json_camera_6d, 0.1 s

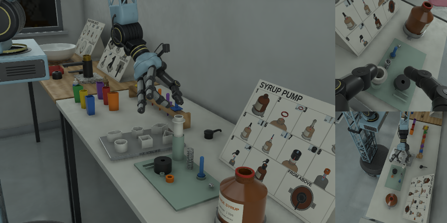R 11 -36 1102, 53 81 -25, -59 15 -79, 44, tips 0 -35 176, 30 125 157, 0 33 178, -30 116 165. Camera 576, 0 -93 -36
{"arm": {"position": [0.011, -0.036, 1.102], "rotation": [0.604, -0.569, -0.558, -0.592, 0.148, -0.792], "gripper": 0.044, "thumb": [0.000, -0.035, 0.176], "index": [0.030, 0.125, 0.157], "middle": [0.000, 0.033, 0.178], "ring": [-0.030, 0.116, 0.165]}}

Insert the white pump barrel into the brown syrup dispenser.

{"arm": {"position": [0.002, -0.039, 1.126], "rotation": [0.518, -0.587, -0.623, -0.649, 0.205, -0.733], "gripper": 0.044, "thumb": [0.000, -0.035, 0.176], "index": [0.030, 0.125, 0.157], "middle": [0.000, 0.032, 0.177], "ring": [-0.030, 0.121, 0.160]}}
